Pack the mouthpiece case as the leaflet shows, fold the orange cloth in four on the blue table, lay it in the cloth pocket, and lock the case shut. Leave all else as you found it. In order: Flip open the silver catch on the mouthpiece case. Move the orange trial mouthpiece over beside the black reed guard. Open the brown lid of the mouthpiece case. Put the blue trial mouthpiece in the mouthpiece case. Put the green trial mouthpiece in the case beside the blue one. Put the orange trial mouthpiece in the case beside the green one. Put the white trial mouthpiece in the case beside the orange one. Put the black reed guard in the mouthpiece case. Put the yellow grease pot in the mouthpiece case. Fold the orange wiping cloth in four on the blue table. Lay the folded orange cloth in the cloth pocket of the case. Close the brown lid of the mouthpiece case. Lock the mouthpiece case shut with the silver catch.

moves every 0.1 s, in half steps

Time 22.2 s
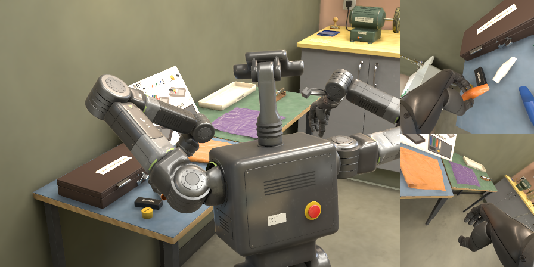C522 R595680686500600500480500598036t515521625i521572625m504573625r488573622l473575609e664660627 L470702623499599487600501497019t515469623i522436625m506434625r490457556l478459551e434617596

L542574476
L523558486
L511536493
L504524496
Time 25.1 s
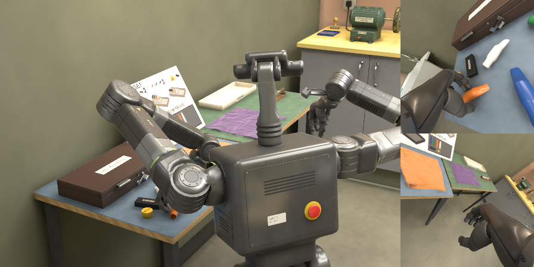C522 R595680686500600500480500598036t515521625i521572625m504573625r488573622l473575609e664660627 L474714621499599486600500497036t515479625i523428626m507427625r490460566l479461559e439624606

L500434498506508499500
L500416496512514499500
L498404494516520499500
L497406492516520499500
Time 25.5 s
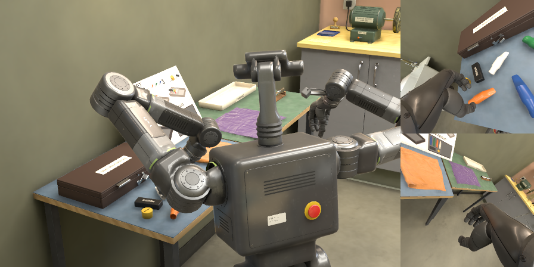C522 R595680686500600500480500598036t515521625i521572625m504573625r488573622l473575609e664660627 L475699621499600493599500489036t515479625i523428626m507427625r490460566l479461559e436615596

L498426494514518499500
L500446498510512497500
L500472498
L500490500502502500500
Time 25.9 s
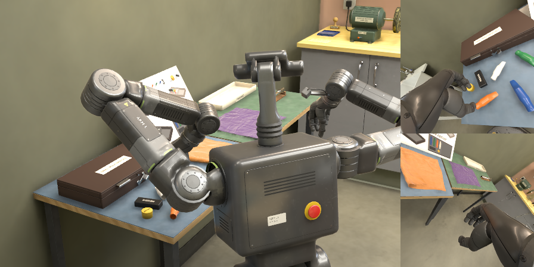C522 R595680686500600500480500598036t515521625i521572625m504573625r488573622l473575609e664660627 L475687620500600500598500480036t515479625i523428626m507427625r490460566l479461559e433610586

hold
hold
hold
R498492496 L498494496
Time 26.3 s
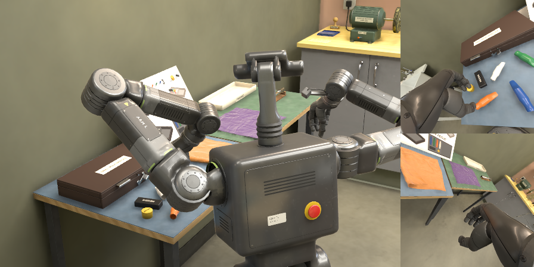C522 R595680686500600500480500598036t515521625i521572625m504573625r488573622l473575609e664660627 L475688621500600500598500480036t515479625i523428626m507427625r490460566l479461559e434610587

R500480496502500500500e502484496 L498482496e496492498
R500464496e501466494 L500466496502500500500e494484499
R500448496e501454494 L500450496e492476497
R500440496e498454502 L500442496e492474495
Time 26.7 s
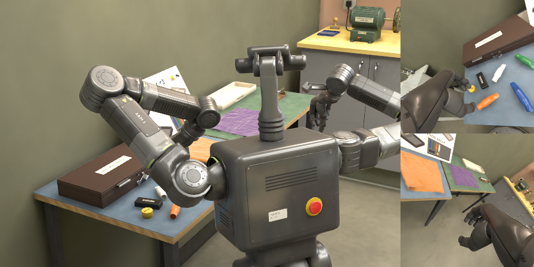C522 R595674686500600501480499598036t515521625i521572625m504573625r488573622l473575609e665655626 L475682620500600501598500480036t515479625i523428626m507427625r490460566l479461559e432608586

R500442498e498458502 L498444498e494472495
R498450498500500500500e498458500 L498452500e498470496
R498456500e500458498 L498456500e498468496
R498456500e500458498 L498456498e498470498
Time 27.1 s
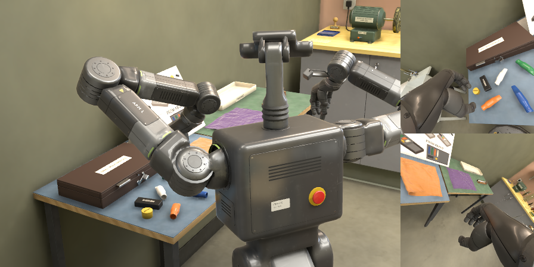C522 R595664686500600501480499598036t515521625i521572625m504573625r488573622l473575609e664646626 L475671620500600501598500480036t515479625i523428626m507427625r490460566l479461559e431602584

R498452498e498458500 L498452498e496470496
R498452498e498456500 L498454500e498470498
R498456500e498460500 L498458500e498472500
R496456500e496462502 L498456500e496476502
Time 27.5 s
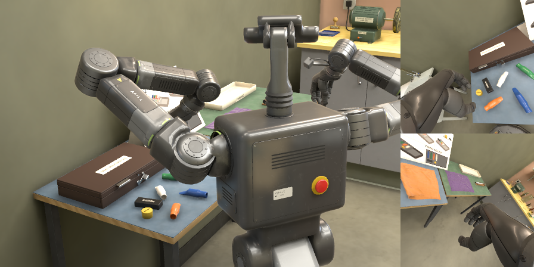C522 R595655686500600501480499598036t515521625i521572625m504573625r488573622l473575609e664638626 L475663620500600501598500480036t515479625i523428626m507427625r490460566l479461559e431596584

R496456500e496462502 L498456500e494480504
R498466500e498462498 L498468500e493488509
R498484500 L498486500498500500500e493504513
R498496500498500500500 L498496500e493512509
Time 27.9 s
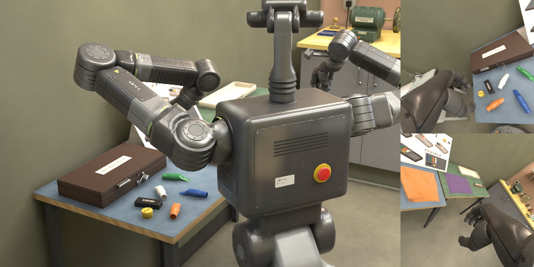C522 R595649686500600501480499598036t515521625i521572625m504573625r488573622l473575609e663631626 L475656620500600501598500480036t515479625i523428626m507427625r490460566l479461559e429593585

hold
hold
L498496498
hold
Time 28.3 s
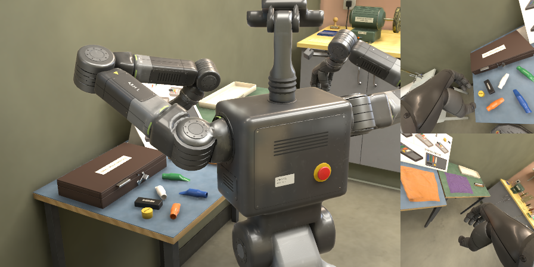C522 R595649686500600500480500598036t515521625i521572625m504573625r488573622l473575609e663632626 L475656621500600500598500480036t515479625i523428626m507427625r490460566l479461559e429595586

L496502500502502500500t500497500i500503500m500503501
L488512505504506506500t500494499i500504499m500501500r500500499e502494498
L477528512507510511500t500499500i500502500r501500500e502500502
L464544523512516521500t500499500m500502500
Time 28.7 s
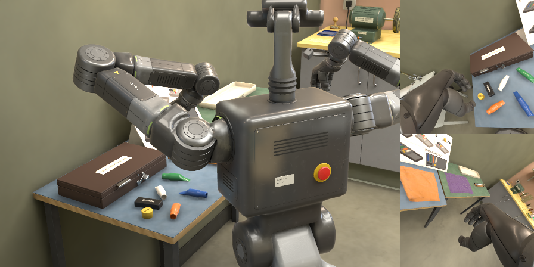C522 R595649686500600500480500598036t515521625i521572625m504573625r488573622l473575609e663632626 L472659622496600503597505477030t515475624i523431625m507429625r490460566l479461559e429594586

L456558530514522527500
L451566534516524529500
L449568534516526529500r499500500
L449568532517526531500e498536518
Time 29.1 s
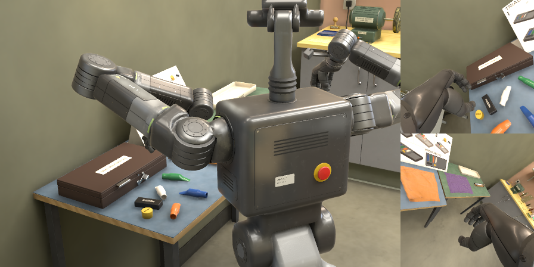C522 R595649686500600500480500598036t515521625i521572625m504573625r488573622l473575609e663631626 L463671629479597514590525463030t515475625i523430626m507431625r491460566l479461559e428601589

L448568530517526531500e500536518
L448568528519526531500e500540518
L448570526519524531500e491558515
Re500500500 L446568525519524531500e482576504
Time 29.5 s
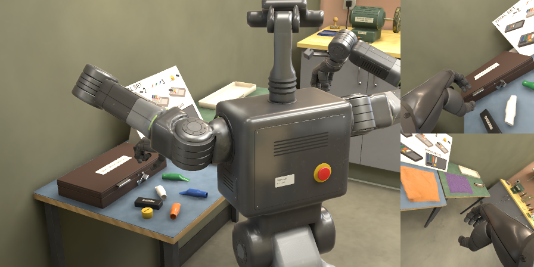C522 R595649686500600500480500598036t515521625i521572625m504573625r488573622l473575609e663632626 L453685636464588530575546453030t515475625i523430626m507431625r490460566l479461559e427610592

L446570523517524531500e473588490
L444572523516526529500e472594476
R498496498 L448570524516524527500e471588470
L454558522514518521500e477572470
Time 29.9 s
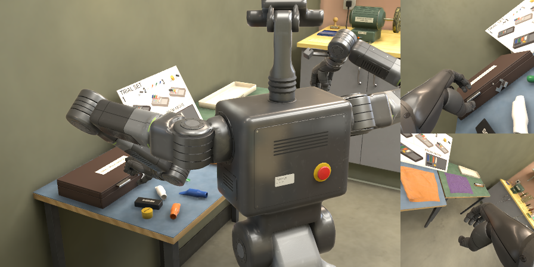C522 R595649686500600500480500598036t515521625i521572625m504573625r488573622l473575609e663631626 L442698641454576545556564448030t515475625i523430626m507431625r490460566l479461559e422627589

L463544517509512515500e484556473
L479520510507506507500
hold
hold
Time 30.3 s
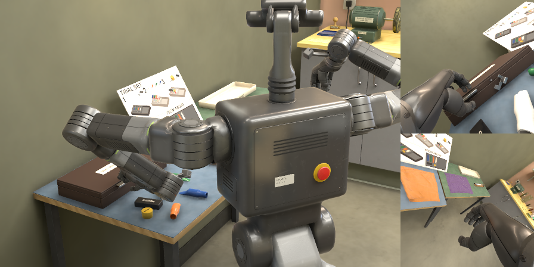C522 R595649686500600500480500598036t515521625i521572625m504573625r488573622l473575609e663632626 L437704644452571551549571448030t515475625i523430626m507431625r490460566l479461559e420634585

L487500507e491504485
L473502514e484508471
L463496519e479508462
L467486517e479504460
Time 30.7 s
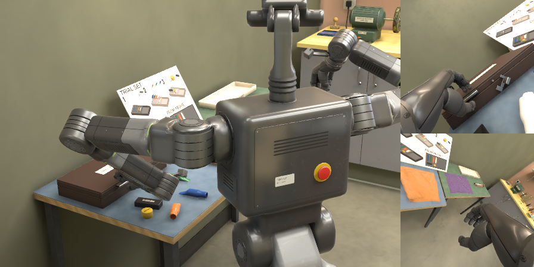C522 R595649686500600500480500598036t515521625i521572625m504573625r488573622l473575609e663631626 L434704647452571551549570448030t515475625i523430626m507431625r490460566l479461559e418635581

L477468512e478498458
L487452507e478492456
L489434507e478488450
L485424509e475490440
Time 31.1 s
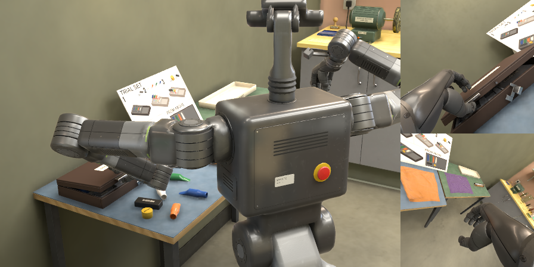C522 R595649686500600500480500598036t515521625i521572625m504573625r488573622l473575609e663631626 L430696649452571551549570448032t515478625i523430626m507431625r490460566l479461559e414634572

L477418512t499497499e479484444
L471416514t499496499
L466416521
L460420523
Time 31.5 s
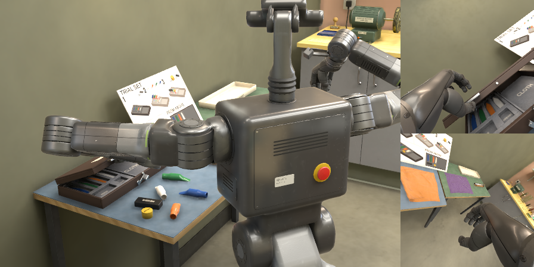C522 R595649686500600500480500598036t515521625i521572625m504573625r488573622l473575609e663632626 L425680652452571551549570448031t515477624i523430626m507431625r490460566l479461559e410630563

L454426526
L448430528e493466470
L443434533t500496500e498468482
L439440535e499470486
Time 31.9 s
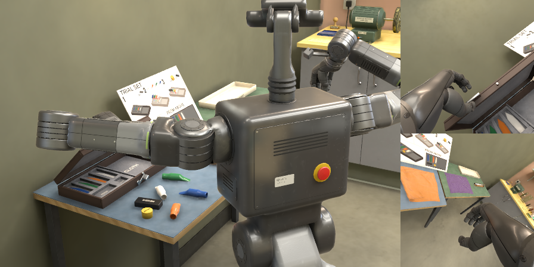C522 R595649686500600500480500598036t515521625i521572625m504573625r488573622l473575609e663632626 L415666658452571551549570448031t515476624i523430626m507431625r490460566l479461559e409624557

L437448537
L433454540t500497499
L433462540
L433470540t500498499
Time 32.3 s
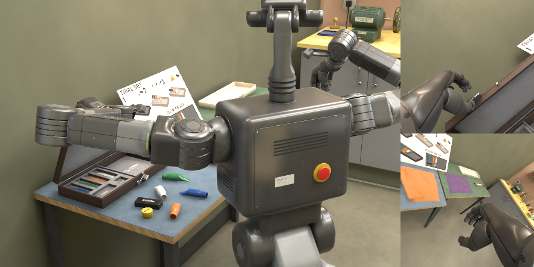C522 R595649686500600500480500598036t515521625i521572625m504573625r488573622l473575609e663632626 L402657666452571551549570448028t515474624i523430626m507431625r490460566l479461559e409620557

L439480535
L443484533t500499500
L450492528t501500500e505490516
L456494526t500501500e504494518
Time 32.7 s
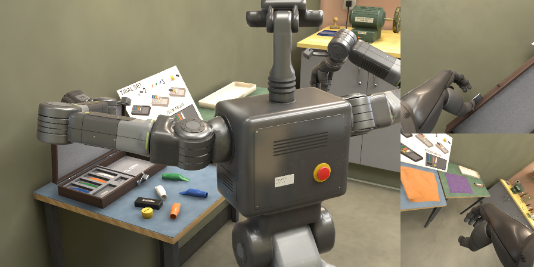C522 R595649686500600500480500598036t515521625i521572625m504573625r488573622l473575609e663632626 L391654673452571551549570448028t515474624i523430626m507431625r490460566l479461559e410619559

L464496521e503498514
L469498517e503502514
L473500516
L477498512
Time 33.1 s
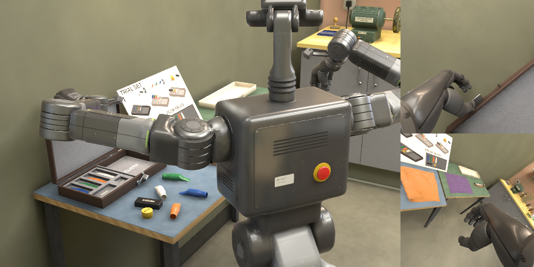C522 R595649686500600500480500598036t515521625i521572625m504573625r488573622l473575609e663631626 L385654677452571551549570448029t515475624i523430626m507431625r490460566l479461559e411619562

L498496500t500501501
L521492484
L548496470
L561502461
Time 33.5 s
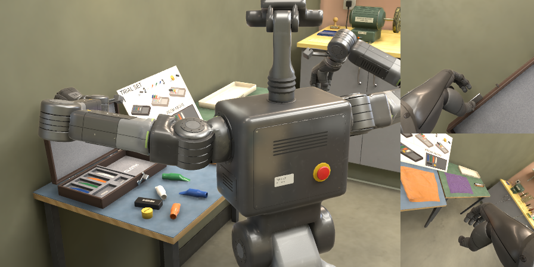C522 R595649686500600500480500598036t515521625i521572625m504573625r488573622l473575609e663631626 L387653675452571551549570449030t515476625i523430626m507431625r490460566l479461559e410619561

L559508463e496502478
L542510472e497500484
L523506486e499496494
hold
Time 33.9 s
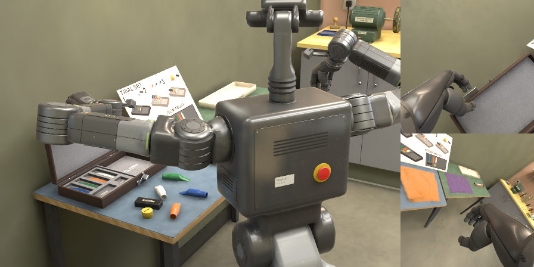C522 R595649686500600500480500598036t515521625i521572625m504573625r488573622l473575609e663632626 L396655669452571551549571449030t515476625i523430626m507431625r490460566l479461559e410620558

hold
hold
hold
L502502498498502500500
L514514501494504499500
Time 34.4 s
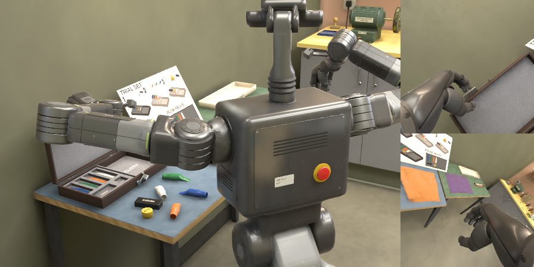C522 R595649686500600500480500598036t515521625i521572625m504573625r488573622l473575609e663632626 L397656669452571551548570448030t515476625i523430626m507431625r490460566l479461559e410619558

Re500502500 L539536505484508497500e501514514
L571562510473516494500e504524526
L603586509461526493500e505536532
L633602503453534492500e507544538
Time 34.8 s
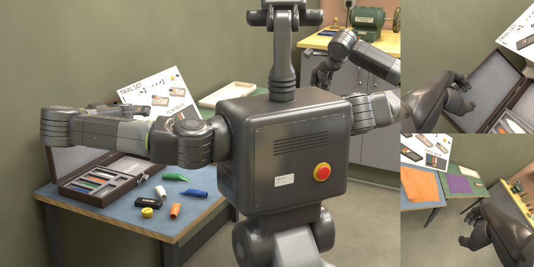C522 R595649686500600500480500598036t515521625i521572625m504573625r488573622l473575609e663631626 L412670671461582541543556429030t515476625i523430626m507431625r490460566l479461559e410623562

L660616490447544490500e509558539
L679614477447552488500e513564539
L689610462447560486500e515570535
L692596448450566484500e519578531
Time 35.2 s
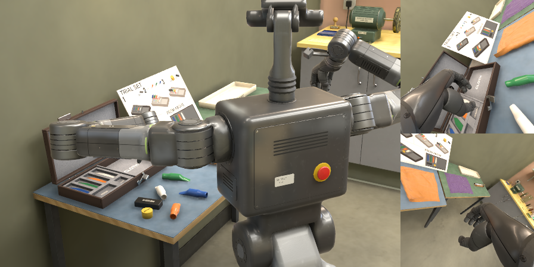C522 R595649686500600500480500598036t515521625i521572625m504573625r488573622l473575609e663632626 L448692665478596519515523404030t515476625i523430626m507431625r490460566l479461559e413635570

L683576436458566481500e520580520
L665554432466564481500e521576514
L641534434476558482500e521566508
L612520442483548483500e518554504
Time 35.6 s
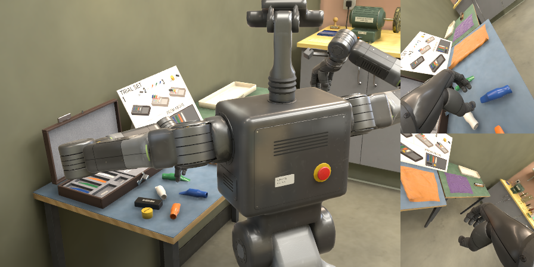C522 R595649686500600500480500598036t515521625i521572625m504573625r488573622l473575609e663632627 L480703651494600504475502403030t515476625i523430626m507431625r490460566l479461559e417650573

L582510455489536487500e514540503
L548504472493522491500e510524501
hold
L502498498500502498500
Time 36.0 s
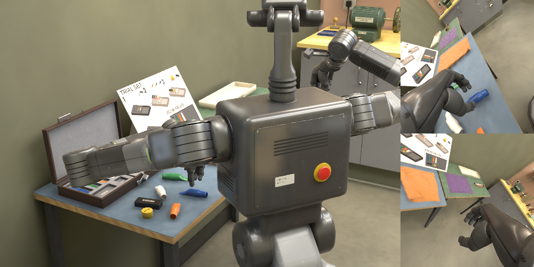C522 R595649686500600500480500598036t515521625i521572625m504573625r488573622l473575609e663632626 L490704647500600500462500407030t515476625i523430626m507431625r490460566l479461559e419656574

hold
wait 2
L498516498t500501500m500499500
L498532496500498500500t500503500i500497500m500497500
L498542496
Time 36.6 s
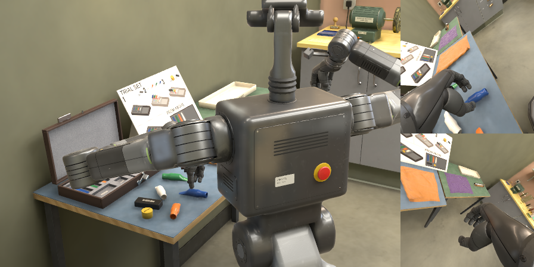C522 R595649686500600500480500598036t515521625i521572625m504573625r488573622l473575609e663632626 L489707646500600500463500407032t515477625i523430626m507430625r490460566l479461559e420657573

L498540498
L498534498
L498526498
L498512500
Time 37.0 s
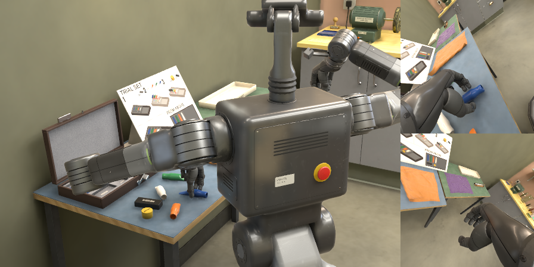C522 R595649686500600500480500598036t515521625i521572625m504573625r488573622l473575609e663632626 L489714646500600500463500407036t515479625i523427626m507428625r490460566l479461559e420661572

hold
hold
Lt500494500i500504500m500503500
Lt500492500i500510500m500509500
Li500506500m500511500
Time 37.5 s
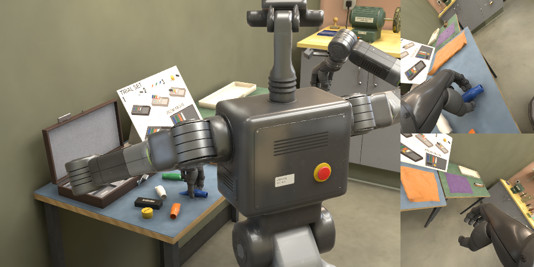C522 R595649686500600500480500598036t515521625i521572625m504573625r488573622l473575609e663632626 L489714646500600500463500407029t515475625i524431626m507431626r490460566l479461559e421661572

Lt500493500i500507500m500506500
Lt500492498i500505499m500503499
Lt502478492i499511496m499508495r500500498l500500498
Lt504467486i498516494m499514493r500500497
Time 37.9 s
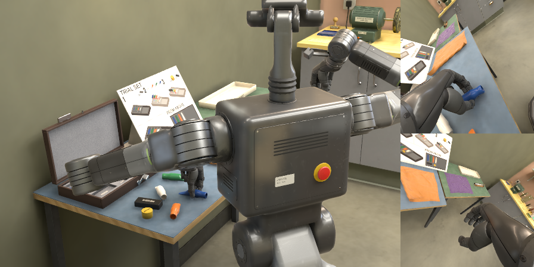C522 R595649686500600500480500598036t515521625i521572625m504573625r488573622l473575609e663632626 L489714646500600500463500407021t515471625i524436626m507436626r490460566l479461559e421661572

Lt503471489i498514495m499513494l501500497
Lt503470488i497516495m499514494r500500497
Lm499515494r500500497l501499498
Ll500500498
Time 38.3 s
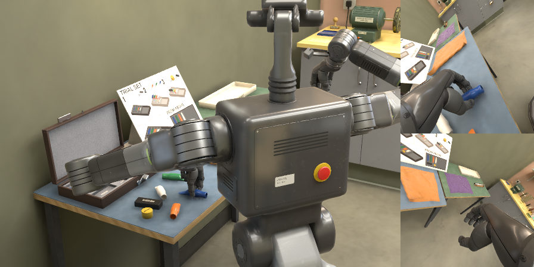C522 R595649686500600500480500598036t515521625i521572625m504573625r488573622l473575609e663632626 L489714646500600500463500407019t515470624i523436626m506436625r490460562l479460556e421661572

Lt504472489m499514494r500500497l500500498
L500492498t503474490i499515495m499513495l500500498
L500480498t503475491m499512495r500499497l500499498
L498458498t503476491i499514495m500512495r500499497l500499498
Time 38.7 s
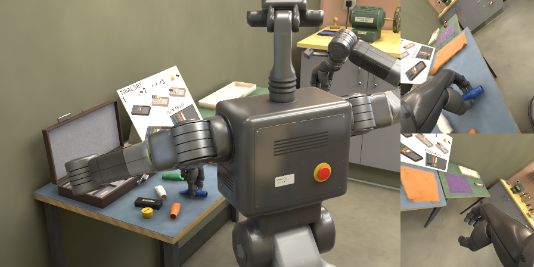C522 R595649686500600500480500598036t515521625i521572625m504573625r488573622l473575609e663632626 L489713646500600500463500407019t515470624i524436626m506436625r490460559l479460553e420661572

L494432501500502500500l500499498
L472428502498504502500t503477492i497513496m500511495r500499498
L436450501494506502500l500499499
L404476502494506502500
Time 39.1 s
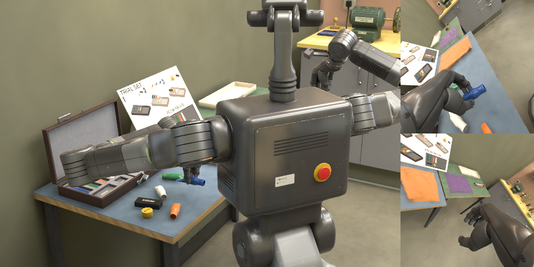C522 R595649686500600500480500598036t515521625i521572625m504573625r488573622l473575609e663632626 L484702647499600498461498408019t515470624i523436626m506436625r490459557l478459551e417654571

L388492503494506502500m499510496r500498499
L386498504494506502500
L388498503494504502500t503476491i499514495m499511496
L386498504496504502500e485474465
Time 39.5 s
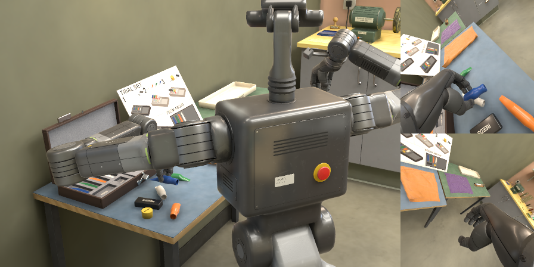C522 R595649686500600500480500598036t515521625i521572625m504573625r488573622l473575609e663632626 L462701647497600494458494410018t515470624i523437626m506437625r490457556l478458551e413648562

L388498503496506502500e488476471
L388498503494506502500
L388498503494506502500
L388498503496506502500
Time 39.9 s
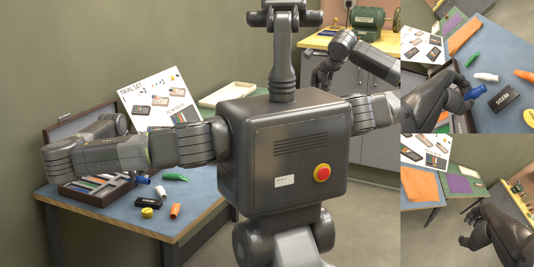C522 R595649686500600500480500598036t515521625i521572625m504573625r488573622l473575609e663632627 L440701648496599491454490412018t515470624i524437625m506437625r490457556l478458551e411644557

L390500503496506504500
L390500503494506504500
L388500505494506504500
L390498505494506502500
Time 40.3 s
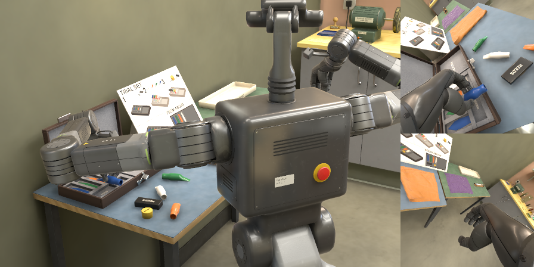C522 R595649686500600500480500598036t515521625i521572625m504573625r488573622l473575609e663632627 L418701649493599488451486414018t515470624i524437625m506437625r490457556l478458551e411644559

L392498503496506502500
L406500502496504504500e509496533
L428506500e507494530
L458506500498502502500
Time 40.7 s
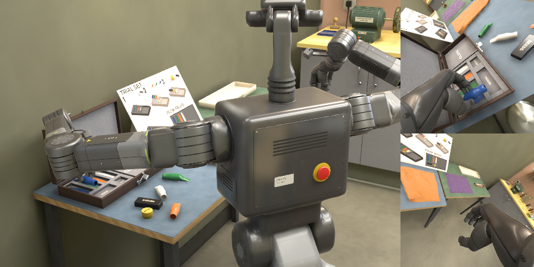C522 R594649686500600500480500598036t515521625i521572625m504573625r488573622l473575609e663632626 L400701650491599486449483416018t515470624i524437625m506437625r490457556l478458551e413644565

L482504500
hold
hold
hold
hold
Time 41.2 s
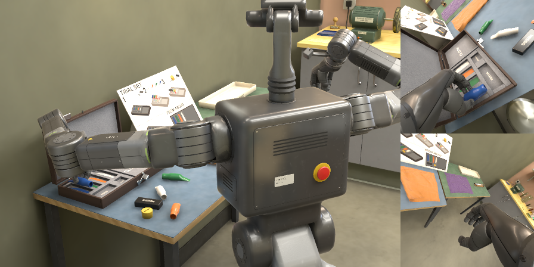C522 R595649686500600500480500598036t515521625i521572625m504573625r488573622l473575609e663632626 L397702650491599485448483416018t515470624i524437625m506437625r490457556l478458551e413644567

L496502500502500506500
L492506505507498511500
L492512505507498511500
L494512502507498509500
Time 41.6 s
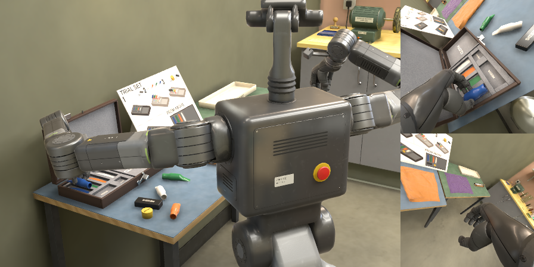C522 R595649686500600500480500598036t515521625i521572625m504573625r488573622l473575609e663632626 L396703651486598488450483415018t515470624i524437625m506437625r490457556l478458551e413644565

L498516500504500506500
L500516500502500504500
L504512498
L506504498
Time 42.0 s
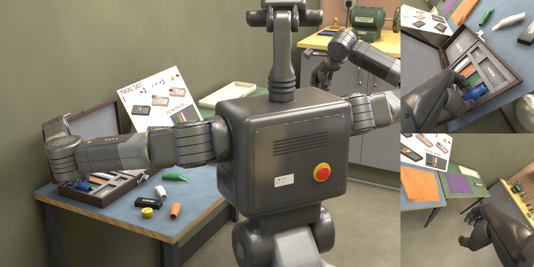C522 R595649686500600500480500598036t515521625i521572625m504573625r488573622l473575609e663632626 L396707651483598490451483415018t515470624i524437625m506437625r490457556l478458551e413646564

L504500496
hold
hold
hold
Lt503477492m500510496
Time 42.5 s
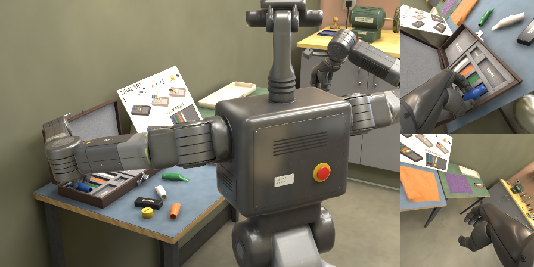C522 R595649686500600500480500598036t515521625i521572625m504573625r488573622l473575609e663632626 L396707651483598490451483415018t515470624i524437625m506437625r490457556l478458551e413646564

L502498498
L504498498
hold
hold
Lt502483495i498510497m500508497
